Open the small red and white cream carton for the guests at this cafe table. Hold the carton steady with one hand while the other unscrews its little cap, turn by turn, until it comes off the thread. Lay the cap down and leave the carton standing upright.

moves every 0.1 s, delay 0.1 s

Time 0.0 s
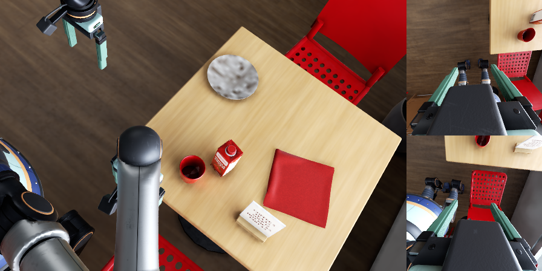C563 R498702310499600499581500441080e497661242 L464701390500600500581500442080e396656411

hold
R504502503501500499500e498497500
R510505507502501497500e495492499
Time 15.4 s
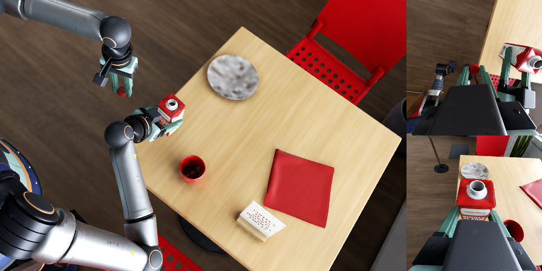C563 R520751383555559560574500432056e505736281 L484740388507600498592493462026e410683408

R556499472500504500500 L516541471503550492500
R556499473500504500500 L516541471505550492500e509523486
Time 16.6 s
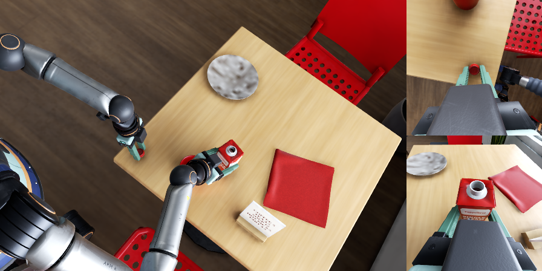C563 R562773364562559552564500423056e505729264 L498785366525597491465500406026e417709394

hold
hold
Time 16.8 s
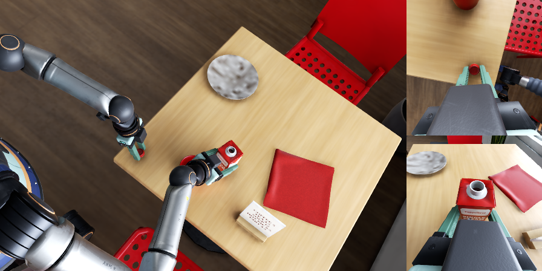C563 R562773363562559552564500423056e505730265 L498785366525597491465500406026e417710393

hold
hold
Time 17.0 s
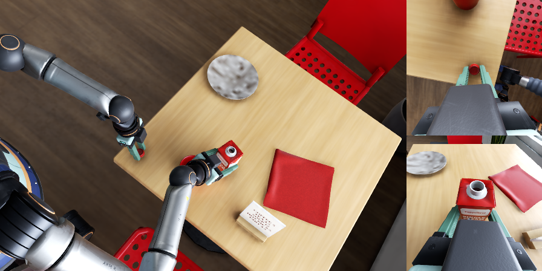C563 R562773363562559552564500423056e505730264 L498785366525597491465500406026e417710393

R500501501
hold
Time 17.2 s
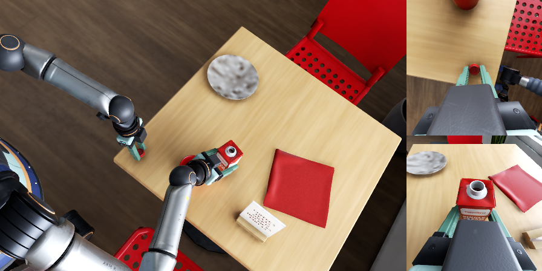C563 R562773363562559552564500423056e505730264 L498785366525597491465500406026e417710393

hold
R501502500500500501524 L500503501500500500524
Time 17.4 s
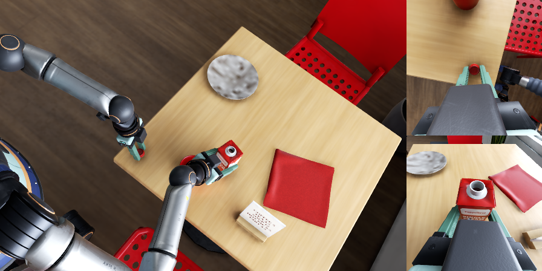C563 R562773364562559551564500423056e505730265 L498785366525597491465500406026e417710393

L500501501
R501501500500500500500 L500500500
